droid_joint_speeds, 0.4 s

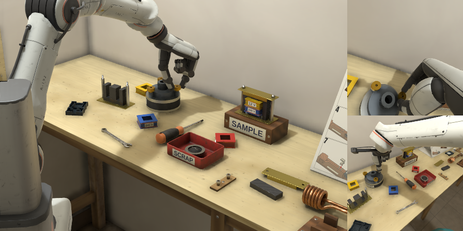R joints 31 27 84 -44 48 43, 643 -422 86, 2 1 -100, 38 -92 0, 8, tips 20 46 176, 22 87 178, 10 63 89, -14 60 80, -31 59 72. Torso joints 371. Base. Camera -1066 -263 799, 90 -8 -43, -8 -100 1

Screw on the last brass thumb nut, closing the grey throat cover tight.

[-0.06, 0.06, -0.10, -0.23, 0.27, 0.32, 1.00, 0.000, 0.000, 0.000, 0.000, 0.000, 0.000, 0.000, 0.000, 0.000, 0.000, 0.000, 0.000, 0.000, 0.000, 0.000, 0.000, 0.000, 0.000, 0.000]
